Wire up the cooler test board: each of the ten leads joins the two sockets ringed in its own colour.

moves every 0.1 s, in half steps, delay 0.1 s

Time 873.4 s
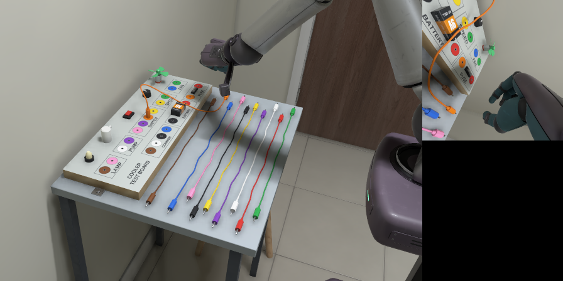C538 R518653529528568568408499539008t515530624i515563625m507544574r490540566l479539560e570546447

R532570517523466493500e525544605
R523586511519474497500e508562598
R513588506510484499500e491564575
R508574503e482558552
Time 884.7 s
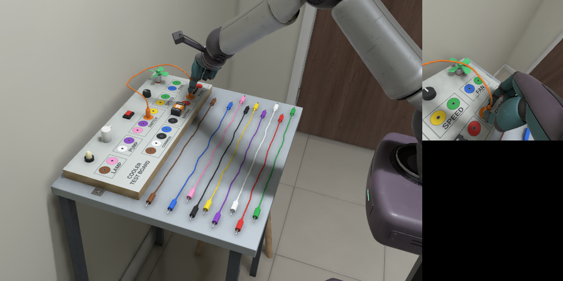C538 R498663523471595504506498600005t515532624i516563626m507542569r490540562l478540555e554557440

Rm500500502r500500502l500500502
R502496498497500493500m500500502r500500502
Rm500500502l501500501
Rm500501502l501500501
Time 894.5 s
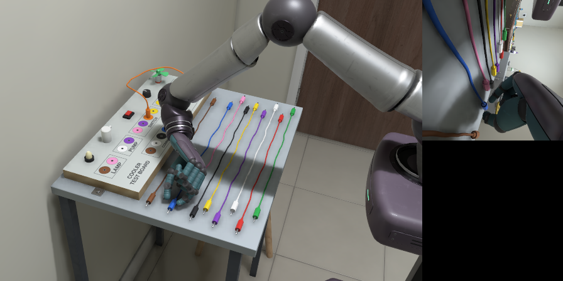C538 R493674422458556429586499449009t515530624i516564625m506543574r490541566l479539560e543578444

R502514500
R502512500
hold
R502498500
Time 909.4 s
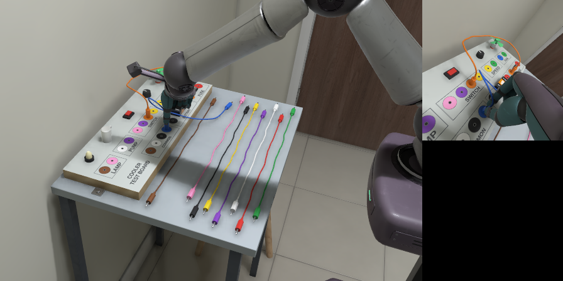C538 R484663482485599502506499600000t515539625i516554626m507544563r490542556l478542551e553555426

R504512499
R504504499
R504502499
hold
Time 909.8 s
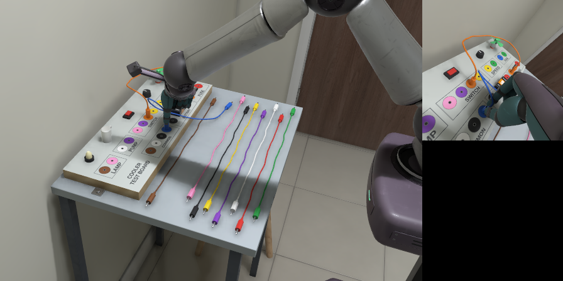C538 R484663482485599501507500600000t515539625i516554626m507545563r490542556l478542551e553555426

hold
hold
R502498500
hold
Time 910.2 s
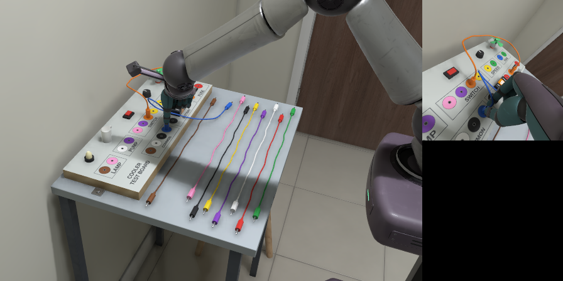C538 R484663482486599501507500600000t515539625i516554626m507545563r490542556l478542551e553555426

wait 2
Rt502514496i502488496r500501500
Rt501507498i501495498m500500502r500499502l501499503
Rt501497499i500504499m500499507r500498506
Rt501492499i499509499m500499510r500498508l501498507
Rt501492500i499509500r500499507l500499504
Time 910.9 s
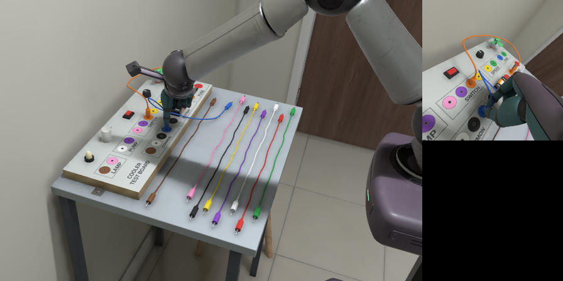C538 R484663482486599501507500600000t515537624i516556625m507544568r490541560l479540554e553555426

Rt500494500m500500505
Ri500502500l500500502
hold
R504494501t500501500
R504484501l500500501
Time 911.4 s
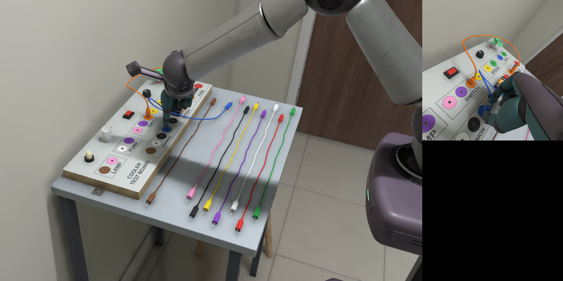C538 R484663482486599501507500600008t515530624i516563625m507543575r490540566l479539559e553555426

R508466501
R513442506
R524426518501494494500
R539420534501480480500
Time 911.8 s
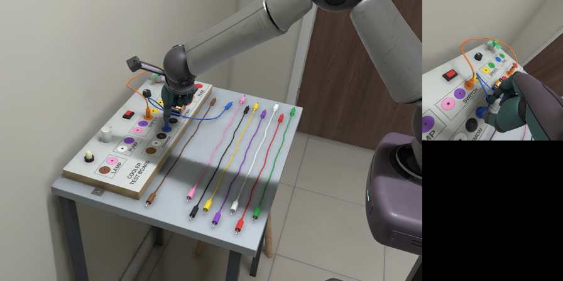C538 R484659482486599501506500600007t515531624i516563625m507543575r490540566l478539559e556552426

R553428552501466466500
R563446564503454454500
R567464567506448446500
R569480567510444443500
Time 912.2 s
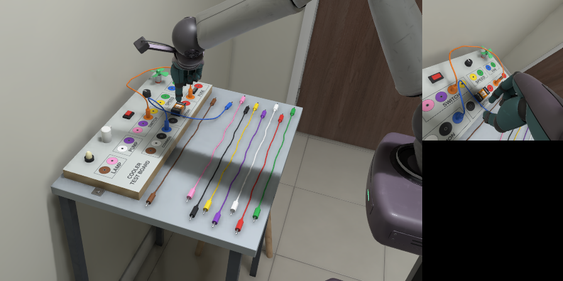C538 R490648488497600501495499600007t515531624i516563625m507543575r490540566l478539559e564546430

R569490565516442444500
R570500563522440445500
R568508561526440447500
R566516558530442450500e498502498
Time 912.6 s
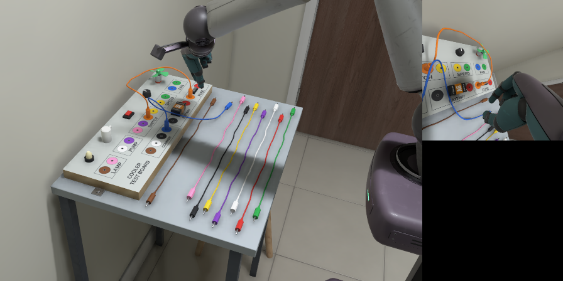C538 R504645500529595514460499592007t515531624i516563625m507543575r490540566l478539559e567544434

R567526554535442453500e490506488
R567536552539442455500e476516474
R564550548540442459500e455530463
R557568541539446465500
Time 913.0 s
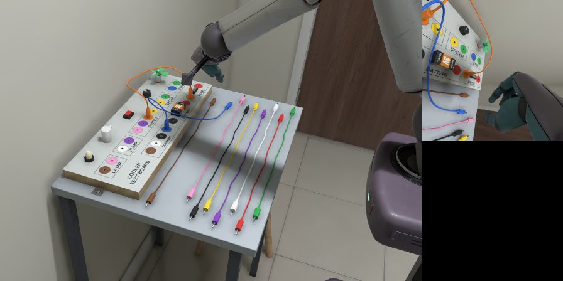C538 R514647510544581539435498576007t515531624i516563625m507543575r490540566l478539559e565545433

R548582533537452471500
R535594521527464480500
R522594513516478488500e434576508
R511582508e449566515
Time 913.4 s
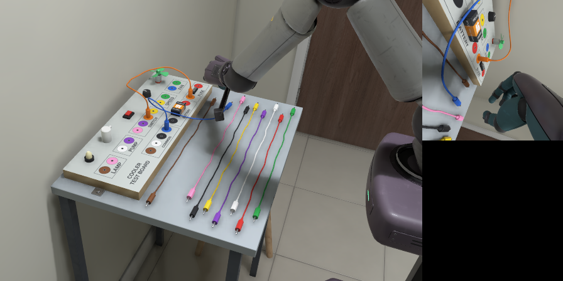C538 R523659518542559569415499552007t515531624i516563625m507543575r490540566l478539559e555554428

R506566503
R502540500502498500500
hold
hold
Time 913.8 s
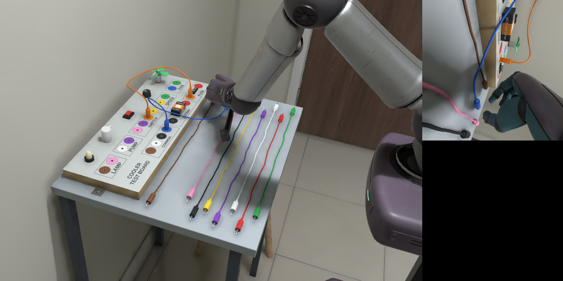C538 R524671519540556573412499548007t515531624i516563625m507543575r490540566l478539559e548563430

hold
hold
R502502502500500502500
R502506500
R502510500
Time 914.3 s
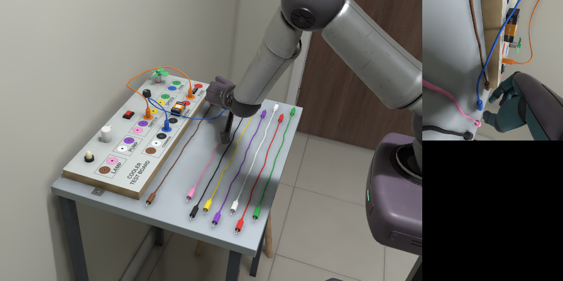C538 R524672519539556573412499548007t515531624i516563625m507543575r490540566l478539559e547564430

R502512500498500502500
R502514500
R502514500
R502516500500500500500
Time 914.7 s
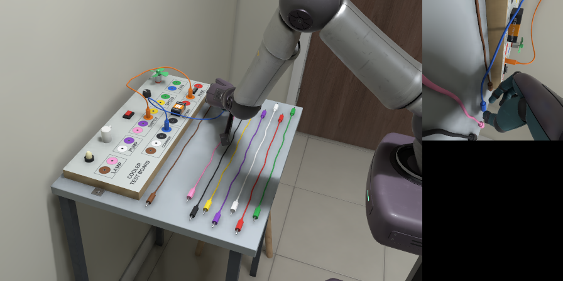C538 R524674519539556573412499548007t515531624i516563625m507543575r490540566l478539559e547565431

R502514500
R502514500
hold
R502506500
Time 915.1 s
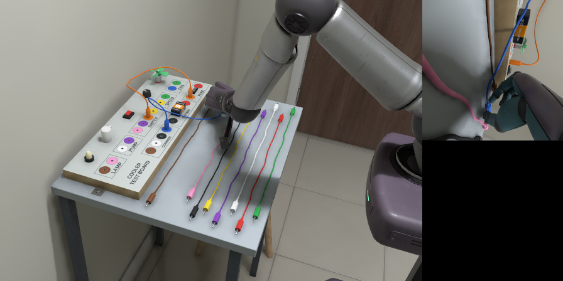C538 R524676519539556573412499548007t515531624i516563625m507543575r490540566l478539559e545567432

Rt500499500
Rt501499500
R502498500
Ri499500501
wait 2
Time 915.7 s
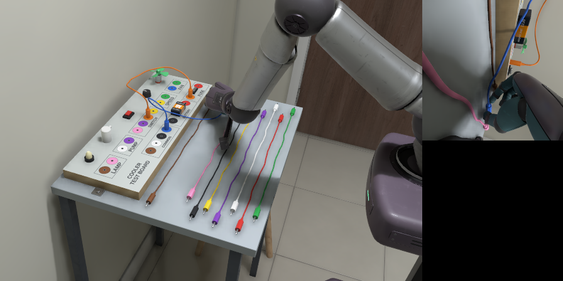C538 R524676519539556573412499548008t514530624i515563625m507543575r490540566l478539559e545567432

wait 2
Rt501504500i501493499
Rt500504500
Rt500504500i501494500
Rt500504500i500496500
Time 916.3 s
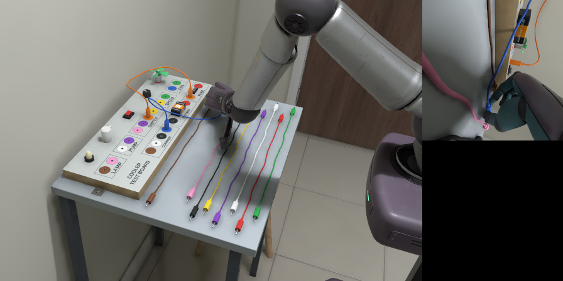C538 R524676519539556573412499548003t515533624i516558625m507543575r490540566l478539559e545567432

Rt501503499i501497499m500500499
Rt501508498i501493497m500500497r500500498l501500498
Rr500500497
Rt501506498m500500497r500500497l501500497
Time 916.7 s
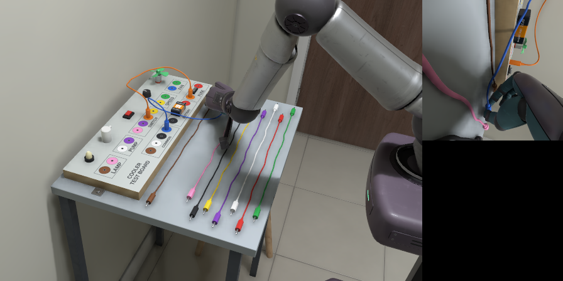C538 R524676519539556573412499548001t515534624i516557625m507544573r490540565l479539559e545567432

Rm500500497r500500497
Rm500500497r500500497l500500498
Rm500500497r500500497l500500498
hold
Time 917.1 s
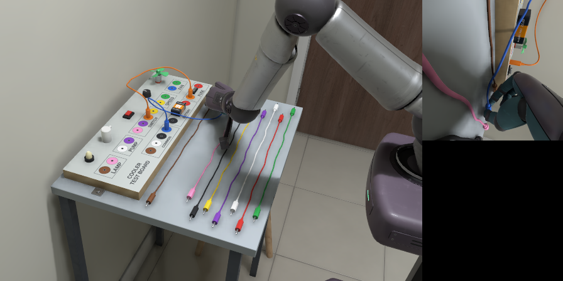C538 R524676519539556573412499548001t515534624i516556625m507544570r490540561l479539556e545567432

Rm500500497r500501498l500501498
hold
R502490500
R502474500r499501499
R502450500
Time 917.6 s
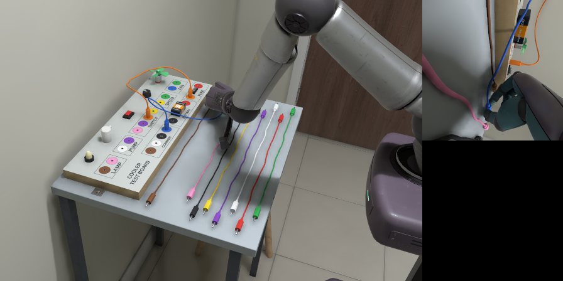C538 R524676519539556573412499548001t515534624i516556625m507544566r490541559l479540553e545567432

R500422500
R495396503495506503500
R486372510484514510500
R475372517471526518500e583412500
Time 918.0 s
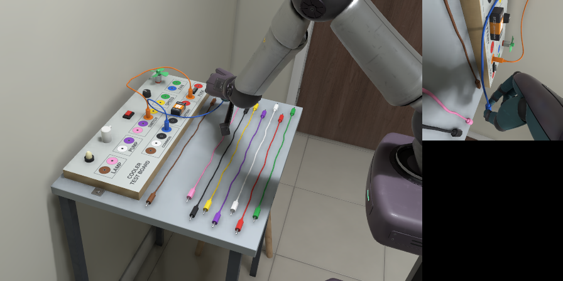C538 R524666519539557573412499548001t515534624i516556625m507544566r490541558l478541553e551559429

R463386521459534528500e594420546
R454408524454540538500e593440581
R450426527449546545500
R450440527448550551500t500507498m500501499r500501500
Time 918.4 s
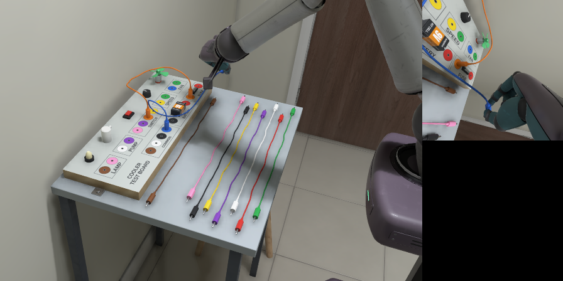C538 R517646522541577550424498565001t515534624i516556625m507544566r490541558l478541553e565546434

R448454527449552555500
R448466527453552560500i501493498
R447476529458552563500t501508498m500500499r500501499l500501499
R447486529464552567500
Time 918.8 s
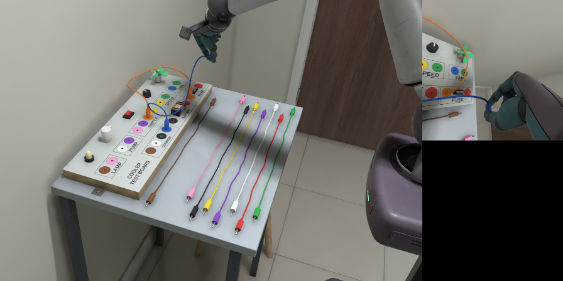C538 R508640525523596516447499585001t514534624i516556625m507545565r490542558l478541553e573544447

R448494527469552570500t501506499i501494498
R448504525475552571500
R448514523481554572500
R448528521487552573500m500500501
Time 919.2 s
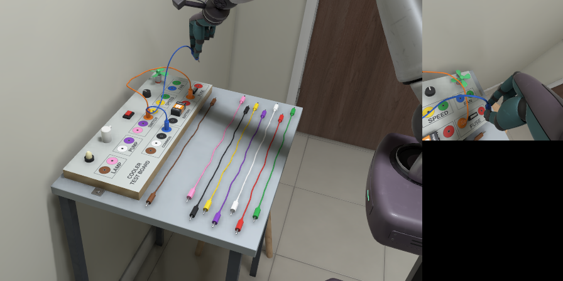C538 R498639529486599497474499597001t515534624i516556625m507545564r490543557l478542552e575546454

R449550519491552572500
R453570517497544564500
R464588513499530544500t501508498i501493498
R474592508500516524500t501507498m500500499
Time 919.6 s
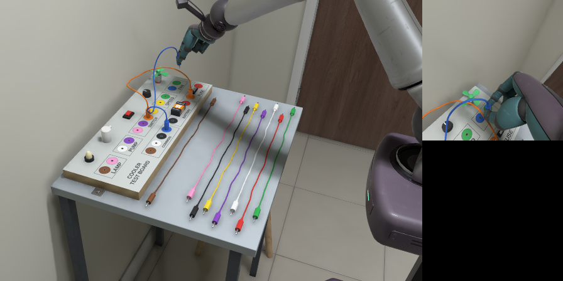C538 R489646532453588500499500600001t515534624i516556625m507545565r490543557l478542552e566552451

R487582504
R496564501
R500538498
R502518498m500500501
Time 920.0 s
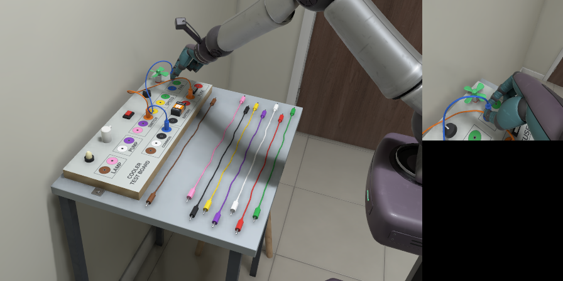C538 R485660533444583503506501600001t515534624i516557626m507545564r490543557l478542552e554562448

hold
hold
R502498500
Rt501507498
R502500500500500502500t501508498i501492498m499500499
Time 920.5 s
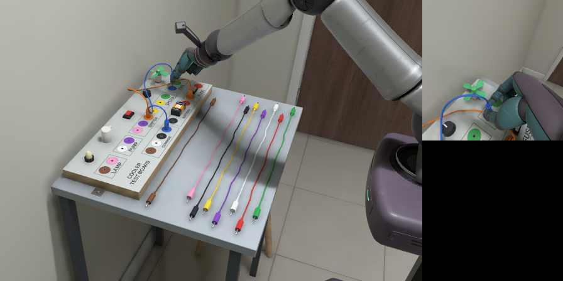C538 R485662533444583503506500600001t515534624i516557626m507545565r490543557l478542552e553564448

R504504503499500506500
R504506503i501491497m500500499
R504508501499500506500t501509498
R502508500
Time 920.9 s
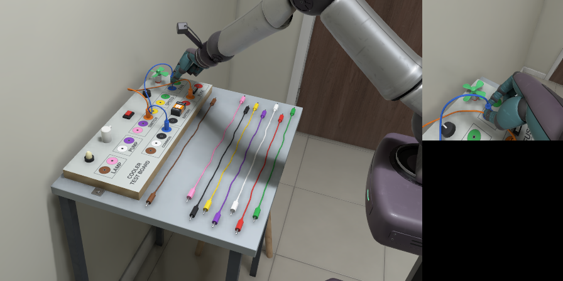C538 R485662533443582503506501600001t515534624i516556626m506545564r490543557l478542552e553564449

R502508498
R502510498
R502510498
R502512498
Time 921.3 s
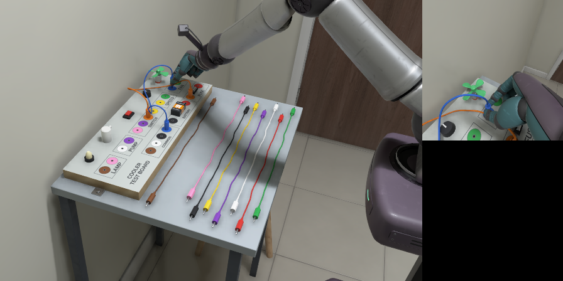C538 R485664533441581503506501600001t515535625i516556626m507545564r490543557l478542552e552565449

R502512498t501510497i502490497m500500499r500500499
R502512498t501512496i502489496l500500499
Rt501513496i502487496
Rt501515495i502485494
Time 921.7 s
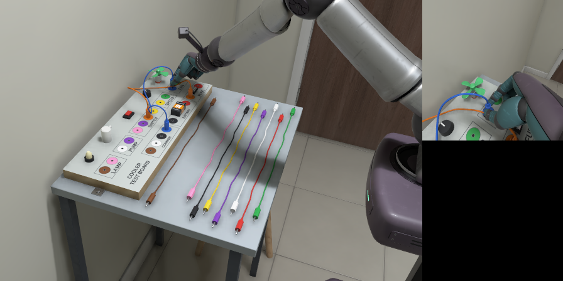C538 R485665533441581503506501600000t515535625i516556626m507545564r490543557l478542552e551566449

Rt502516494i503483493m500500499r500501499
Rt502518494i504481493
Ri503482493
hold
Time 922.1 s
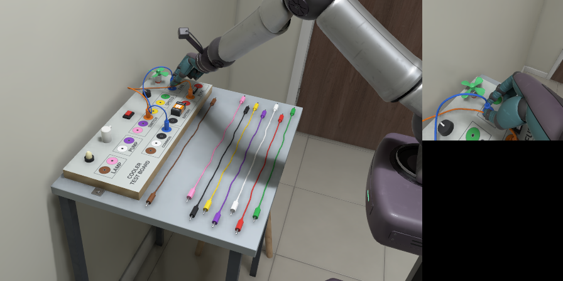C538 R485666533441581503506501600000t516535624i522555626m507545563r490543556l478542551e551566449

Rt501518494
hold
hold
R502502500t502517494i503484493m500500501r500499501
R502500500t501509497i501493497m500499505r500500503l501499503
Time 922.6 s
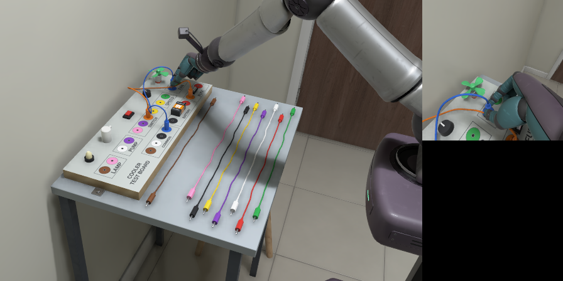C538 R485666533441581503506501600000t514535625i516556626m507545563r490543556l478542551e551566449

Rt501500499i500503499m499499510r500497506l501497505
R502498500501500496500t500496500i499506500m499500506r500498505l500499504
R498492500499500482500t500496500i499506500m500500503r500499503l500499502
R494482501499500465500t500496500i499505500m500500502r500500502l500500502
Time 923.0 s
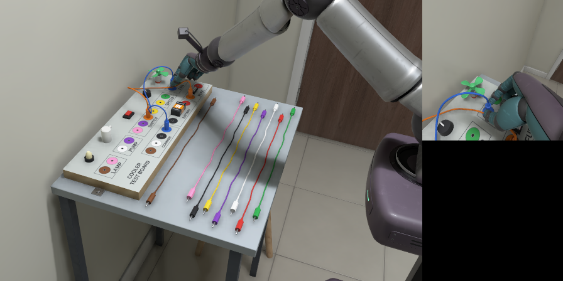C538 R485666534442582503506501600004t515533624i516560625m506544571r490541562l478540556e551566449

R490474501499500451500t500499500i500502500m500500502r500500502e513492518
R490474501498500445500m500500502r500500502l501500502e507504519
R490474501498500443500m500500502r500500502l501500502e497518522
R490478501498500445500r500500502
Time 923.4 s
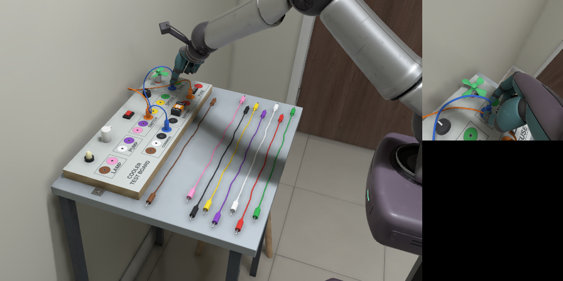C538 R484663534465594502507500600008t515531624i515563625m506544573r490541564l479539558e553565451

R494484499498500461500l500500501
R498490500499500478500
R502496498
hold
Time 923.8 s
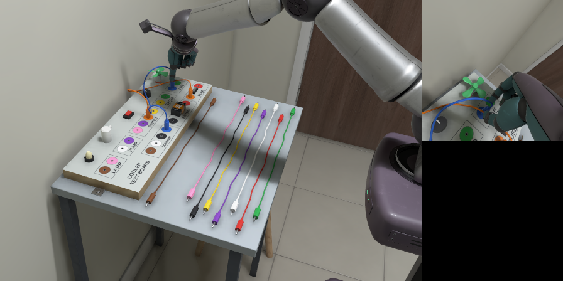C538 R484661534486599501506500600007t515531624i516563625m506544574r490541566l479539559e551569453

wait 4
R502498498
hold
hold
R502500498t500505500i500495500
hold
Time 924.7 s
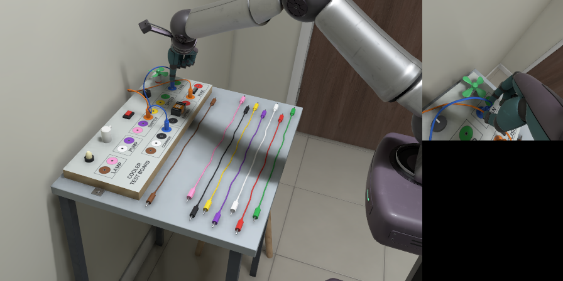C538 R484661533486599502506499600007t515531624i516563625m506544574r490541566l478539559e551569453

Ri500495500
Rt500504500i501495500
Rt500504500i501495500
R502500500t500504500i501494500
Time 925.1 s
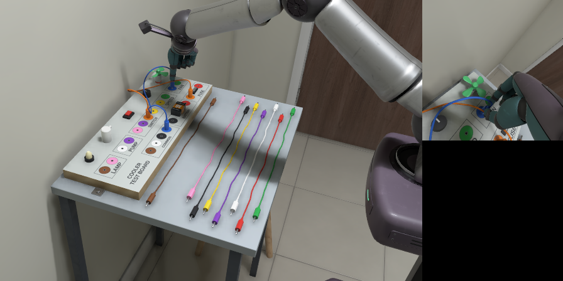C538 R484661533486599502506499600000t515536624i516557626m506544574r490541566l478539559e551569453

R502506498t500501500i500497500
R502512498t501506499i501493498m500500499
R502514498t501511497i502488496m500500497r500500497l500500498
Rt501515495i502486495l501500497
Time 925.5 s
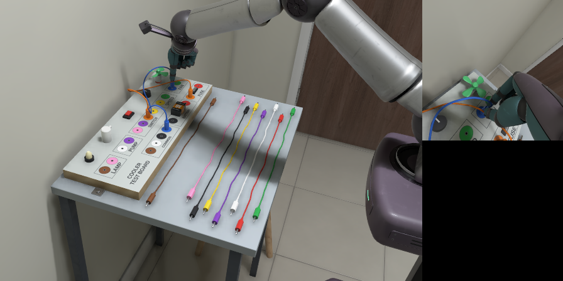C538 R484661533486599502506499600000t515537625i516553626m506544574r490541566l478539559e551569453

Rt501518495i502486495m500500497r500500497
Rm500500497r500500497l501501497
Rm500500497
Rm500500497r500500497l500500498
